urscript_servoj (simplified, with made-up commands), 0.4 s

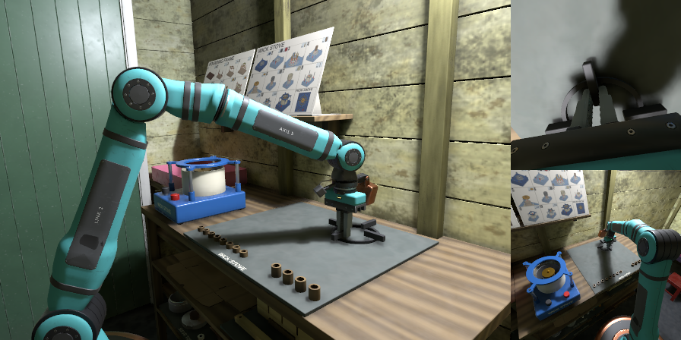R joints 23 17 96 0 67 -23, 747 -286 32, 0 0 -100, 0 100 0, 11. Camera 25 -885 391, 56 81 -18, 82 -58 -4
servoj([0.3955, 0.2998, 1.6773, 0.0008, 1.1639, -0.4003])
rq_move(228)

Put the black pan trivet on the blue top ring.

servoj([0.3942, 0.2854, 1.6575, 0.0010, 1.1979, -0.3990])
rq_move(254)
